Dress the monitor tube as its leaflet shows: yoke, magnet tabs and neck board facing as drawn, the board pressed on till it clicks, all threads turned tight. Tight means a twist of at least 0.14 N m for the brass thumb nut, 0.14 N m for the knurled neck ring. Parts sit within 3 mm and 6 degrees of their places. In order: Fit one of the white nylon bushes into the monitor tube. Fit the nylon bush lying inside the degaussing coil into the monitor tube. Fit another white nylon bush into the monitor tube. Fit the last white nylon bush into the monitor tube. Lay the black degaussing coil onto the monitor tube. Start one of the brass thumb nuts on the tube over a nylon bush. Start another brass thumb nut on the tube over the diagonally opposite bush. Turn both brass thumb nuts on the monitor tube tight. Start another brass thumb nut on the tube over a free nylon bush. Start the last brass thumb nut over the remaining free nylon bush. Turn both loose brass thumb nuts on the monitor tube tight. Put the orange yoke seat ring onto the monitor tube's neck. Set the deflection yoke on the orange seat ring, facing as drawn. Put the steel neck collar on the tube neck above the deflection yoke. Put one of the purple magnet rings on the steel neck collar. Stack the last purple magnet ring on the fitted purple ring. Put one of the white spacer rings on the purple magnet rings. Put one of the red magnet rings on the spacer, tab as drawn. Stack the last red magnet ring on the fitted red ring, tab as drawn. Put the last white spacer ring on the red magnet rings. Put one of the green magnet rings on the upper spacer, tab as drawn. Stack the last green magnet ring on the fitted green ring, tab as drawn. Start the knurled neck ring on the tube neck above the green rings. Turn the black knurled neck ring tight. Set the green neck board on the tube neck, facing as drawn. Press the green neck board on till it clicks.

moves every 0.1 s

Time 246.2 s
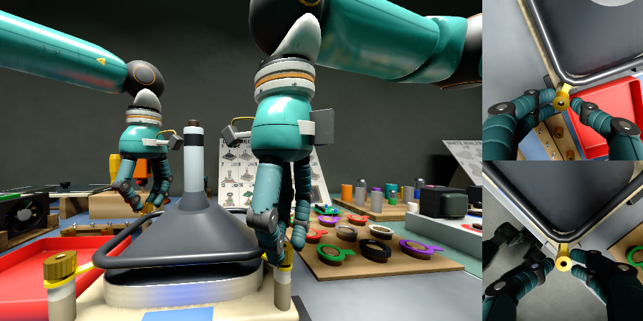C502 R511524291500600500549500587020t500481646i512517646m488518647e584463309 L453523328500600500477500403018t500518645i512483646m488483646e394458283 E493502

R501497500500446500500e500499499 L501497500500446500500i500499501m500499501e502493500
R501498500500444500500 L501499501500444500500
R501499500500443500500i500501500 L501499501501443500500i500499500
R501501500500443500500 L500501500500443500500
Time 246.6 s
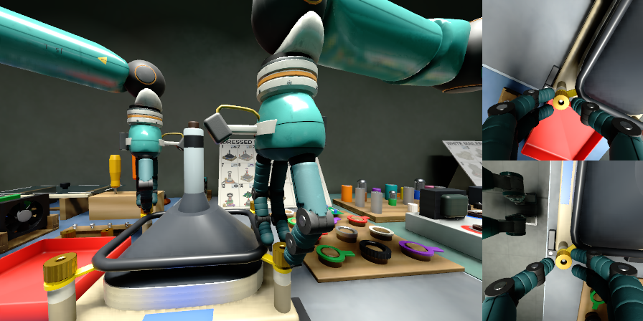C502 R512524291500600500467500594021t500481646i512518647m488519647e584465309 L454523328500600500557500418020t500519645i512482646m488481647e395457283 E493502

R500500500500444500500 L500500501500443500500e501494499
R500500501500444499500 L500500501500443500500
R501500501500443499500e499500500 L501499501501443500500
R500500501500443500500 L501500501501443500500
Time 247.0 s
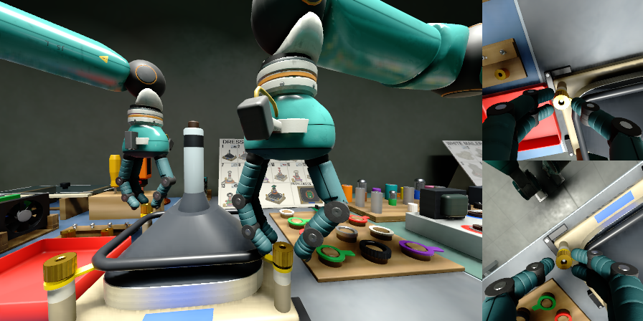C502 R512524291500600500407500538021t500481646i512519647m488519647e584467309 L454523328500600500599500490020t500519645i512482646m488481647e396455283 E493502

R500500501500444500500 L500500500500443500500
R500501501500444500500 L499500500500443500500e502495500
R500500501500444500500 L499499501500443500500
R500500500500444500500 L500500501500443500500
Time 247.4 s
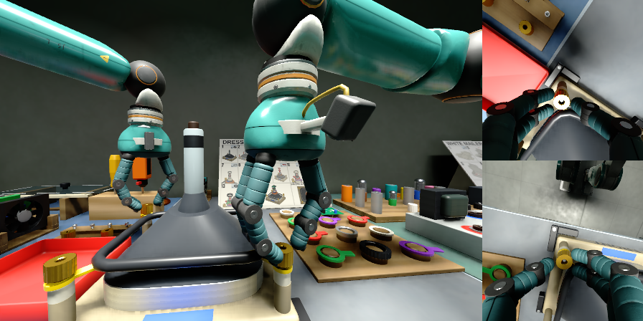C502 R512524292500600500410500456021t500481646i512519647m488519647e585469309 L453523329500600500573500569020t500519645i512482646m488481647e396453282 E493502

R499500500500443500500 L500500501501443500500e503493500
R499500501500443500500 L499500500501443500500
R499500501501444500500e498501500 L499500500500443500500
R499500500501444499500 L499501500500443500500
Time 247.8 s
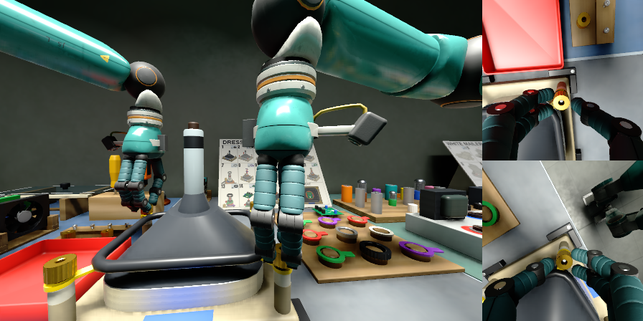C502 R512524292500600500474500404021t500481646i512519647m488519647e584471309 L453524329500600500496500600020t500519645i512482646m488481647e397451282 E493502

R500500500500444499500 L500499500500443500500
R500500500500444500500 L499500499500443500500e503492499
R499502500500443500500 L499502500501443500500
R499503500500447500500t500505500i500496500m500495500e498503500 L500503500501447500500t500497501i500503501m500505500
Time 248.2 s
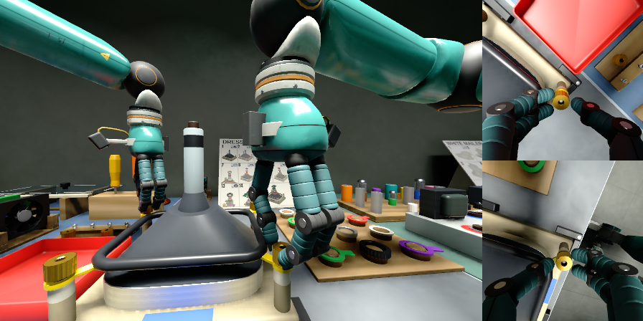C502 R511524292500600500554500416021t500481646i512519647m488519647e584472310 L453524329500600500422500563020t500519645i512482646m488482647e398447282 E493502

R499502500500463500500i500495500m500494500 L499502500500463500500t500496501i500504501
R500501500500481500500t500505500i500495500m500494500 L500500500500481499500t500495500i500505500m500506500
R500500499500493500500t500505500i500495500m500497500 L500500499500493500500t500494500i500506500m500505500
Rt500504499i500498499m500497499 Lt500495498i500503499m500503499
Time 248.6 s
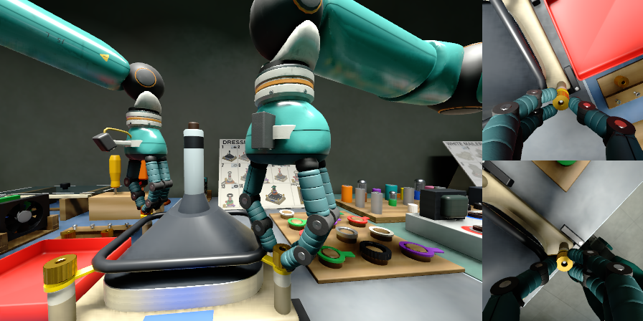C502 R511525292500600500574500433012t500485646i512514647m488514647e584473310 L453524329500600500408500540012t500515647i512485647m488486647e398447282 E493502

R500500500t500510495i500494497m500492496 L500500500500500500500t500489495i500508496m500507496
Rt500513494i500491496m500490496 Lt500484491i500512494m500512494
R500500500500504500500i500492497 L500500500500504500500t500483492i500513495m500513495
R501500500500524500500i500492497m500490497 L500500500500524500500m500513495
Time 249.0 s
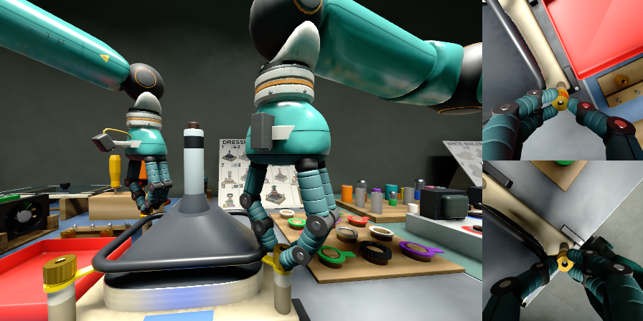C502 R511525292500600500570500428010t500486645i512513646m488513647e584473309 L453524329500600500411500546009t500513645i512487646m488488646e398447282 E493502

R501500500500545500500 L501499500500545500500
R501500500500554500500m500490496 L501499500500555500500m500512495
R501500500500556500500t500513494i500492497m500489496 L501500500500557500500e500503501
R501500500500557500500t500515493i500491497m500487495e501494500 L501500500500557501500
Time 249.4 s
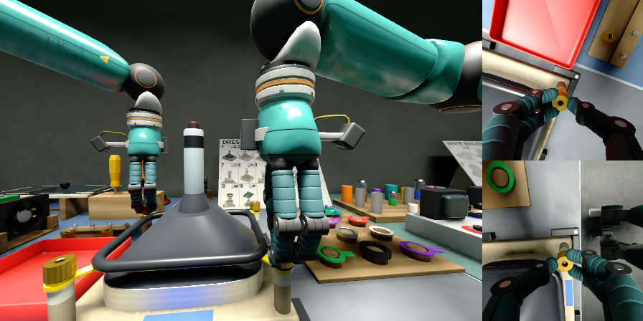C502 R512525292500600500497500400010t500486645i512512646m488514647e584472309 L453524329500600500472500596009t500514645i512486647m488489646e397449282 E493502

R501500499500555500500t500517492i500490496m500486494 L501500499500555501500
R500500499500541501500m500484493 L500500499499542500500i500513494m500509496
R498499500500527501500t500517492i500495498m500482493 L499500499499527500500
R498499500500521500500i500497499m500481492 L498500500500520500500i500517493m500504498
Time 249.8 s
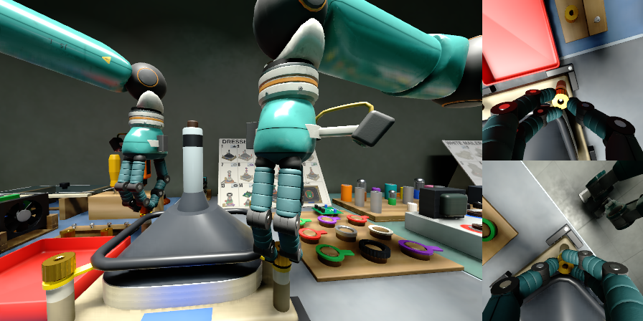C502 R512525292500600500445500416007t500487645i512507644m488516647e585470309 L454524329500600500527500596007t500513645i512484647m488493644e397451283 E493502

R497499501500520500500 L497500500500519500500
R499500500500498500500 L499500500500497500500
hold
R498500500500495500500i500500499m500480491
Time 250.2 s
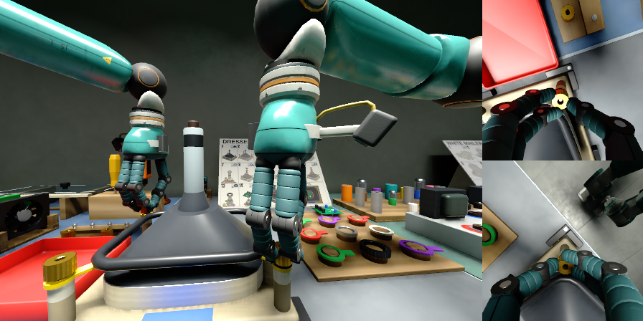C502 R513525292500600500444500417007t500487645i512507645m488516647e585471309 L454524329500600500528500596007t500513645i512484647m488493644e397452283 E493502

L499500500500500500500
hold
L499500500500503500500i500518493m500502499
L498500499500521500500
L497500499500541500500
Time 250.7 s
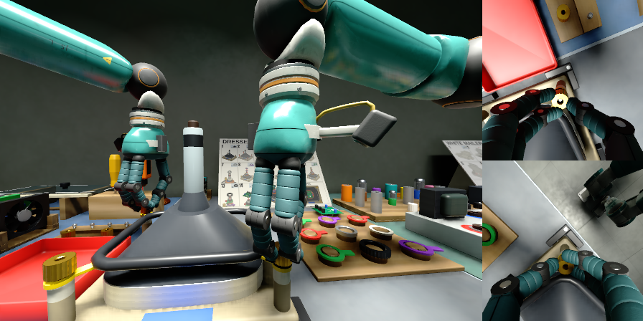C502 R513525292500600500444500417007t500488645i512507644m488516647e585471309 L454524329500600500541500591007t500513645i512484647m488494644e397452283 E493502

L497500499500552500500e496503498
L495500500500553500500t500484493i500519492m500498501
L495500501500542500500i500521491
Ri500500501m500479492 L495500502500528501500m500493503
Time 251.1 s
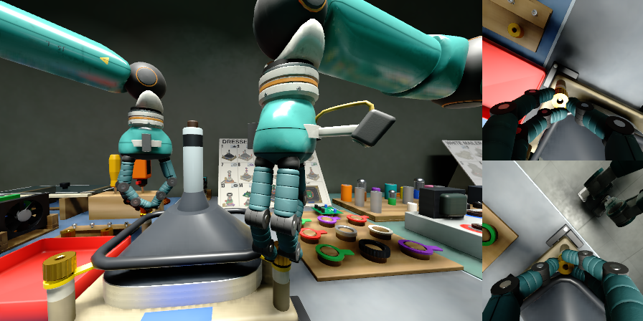C502 R513525292500600500444500417007t500488645i512507644m488516647e585471309 L454524328500600500590500543004t500512645i512483647m488499642e396454283 E493502

L496500502500520501500
L496500502500518500500t500484492i500522491m500491504
L495500502500519500500
R499500500 L499500500500495500500t500484492i500523490m500489505
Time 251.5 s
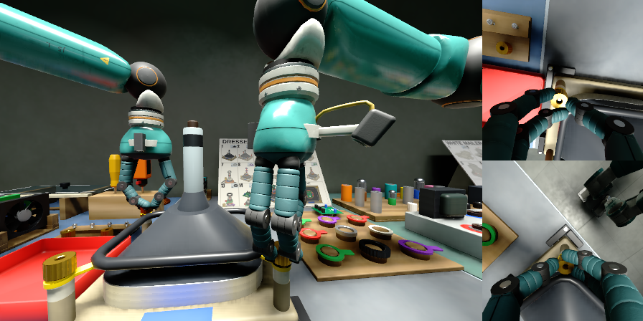C502 R513525292500600500444500417007t500488645i512507645m488516647e585471309 L454524328500600499599500515003t500512645i512483647m488500642e396455283 E493502

hold
Li500522491m500489505
Li500519492m500489505
Rm500478491
Rt500510496m500486495 Lt500490496i500512496m500493503
Rt500502499m500498499 Lt500498499i500502499m500499500
Rt500499500i500501500m500501500 Lt500501500i500499500
